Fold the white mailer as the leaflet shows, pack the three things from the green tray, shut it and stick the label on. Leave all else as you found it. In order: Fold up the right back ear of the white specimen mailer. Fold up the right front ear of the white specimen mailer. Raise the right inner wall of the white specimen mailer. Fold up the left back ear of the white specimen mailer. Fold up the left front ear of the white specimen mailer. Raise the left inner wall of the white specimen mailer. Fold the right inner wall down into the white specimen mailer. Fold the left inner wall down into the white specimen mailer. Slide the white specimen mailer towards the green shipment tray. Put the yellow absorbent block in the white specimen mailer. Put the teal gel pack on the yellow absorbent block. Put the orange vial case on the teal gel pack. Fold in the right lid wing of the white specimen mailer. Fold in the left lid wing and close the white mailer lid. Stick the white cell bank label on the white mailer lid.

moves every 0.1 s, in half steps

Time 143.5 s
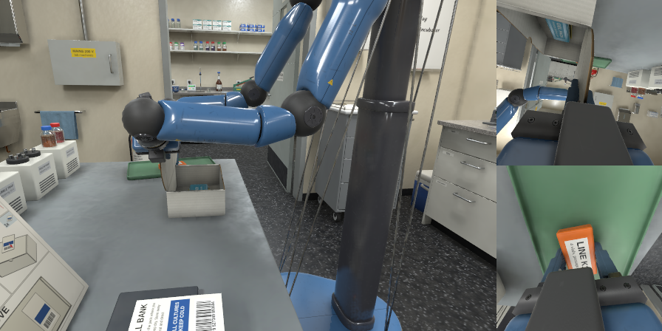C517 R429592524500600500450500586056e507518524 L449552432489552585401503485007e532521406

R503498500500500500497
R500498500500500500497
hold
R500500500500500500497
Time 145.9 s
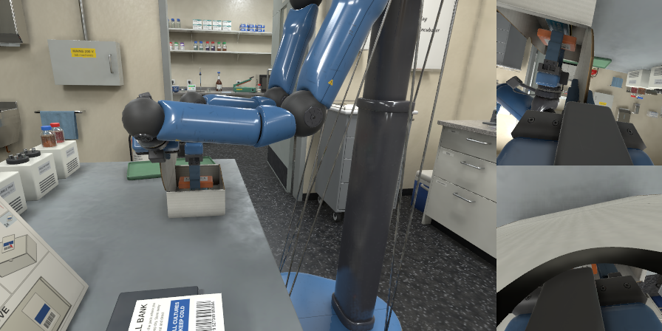C517 R464583456500600500485500599056e526524506 L449552432489552585401503485007e532521406

R500534500
R501514501
hold
R500500500
hold
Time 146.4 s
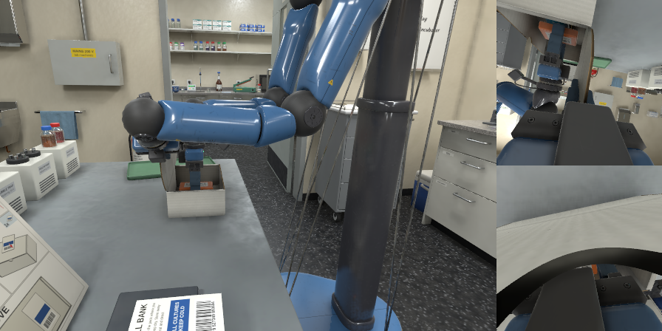C517 R464586456499600500485500599056e527524506 L449552432489552585401503485007e532521406

R500500500500500500514
R500498500
hold
hold
R503480500
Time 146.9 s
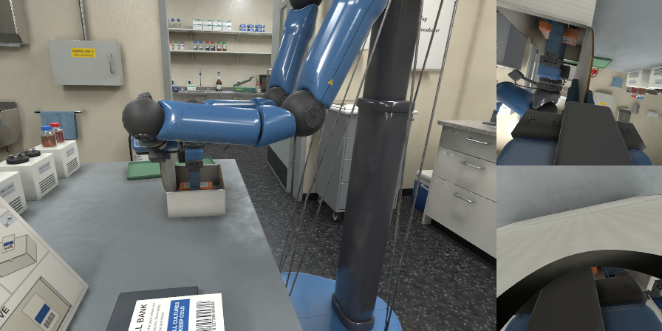C517 R464586456499600500485500599070e527524506 L449552432489552585401503485007e532521406

R507446501
R512424514497508500500
R510414533489520501500
R506430559479536500500
